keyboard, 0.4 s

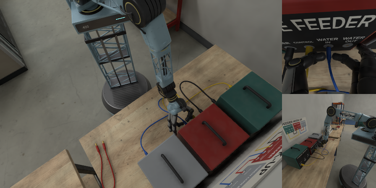R 164 1015 321, 40 72 -57, -85 7 -52, 17, tips 0 -21 158, 30 95 176, 0 19 161, -30 96 176. Base. Camera 1952, -10 88 47, 99 11 0

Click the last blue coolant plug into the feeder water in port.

> a5 w8 q1 index 0 3 -1 ring 0 2 -1
